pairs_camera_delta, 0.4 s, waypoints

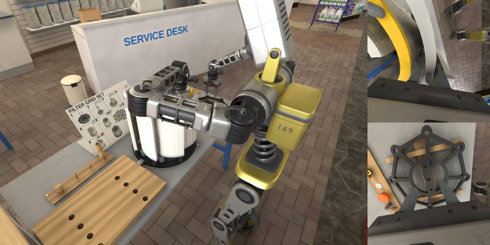R 191 -200 1466, 1 78 63, 81 36 -46, 57. L -18 -62 1005, 0 77 63, 36 59 -72, 30. Base. Camera 887, 0 -77 -63

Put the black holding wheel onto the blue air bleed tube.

R: position x=-10 y=+53 z=+30 rotation rx=+0.3 ry=+0.0 rz=-0.1 grip=-3 | L: position x=-5 y=-39 z=-37 rotation rx=-0.2 ry=-0.4 rz=-0.1 grip=+1 | base forward=+1 left=+0 turn_left=+0.0
